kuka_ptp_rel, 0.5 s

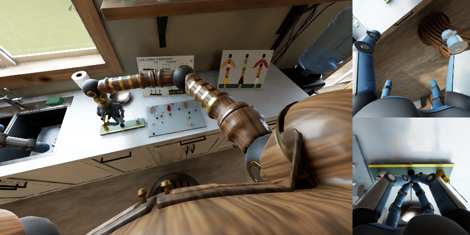R joints -1 76 -90 84 76 -89 45, 595 216 88, 0 0 -100, 76 64 0, 10, tips 0 -15 178, 15 0 178, 0 15 178, -14 0 178. L joints 100 102 -38 144 -39 107 -24, 265 360 484, 0 0 -100, 15 -99 0, 195, tips 0 110 179, 110 0 179, 0 -110 179, -110 0 179. Torso joints 428. Base. Camera 102 -17 749, 52 -17 -84, -30 -95 0

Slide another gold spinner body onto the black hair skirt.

R: PTP_REL {A1 -0.03, A2 -0.57, A3 -0.25, A4 -0.34, A5 -0.53, A6 0.38, A7 -0.23}
R: GRIP(0.0)
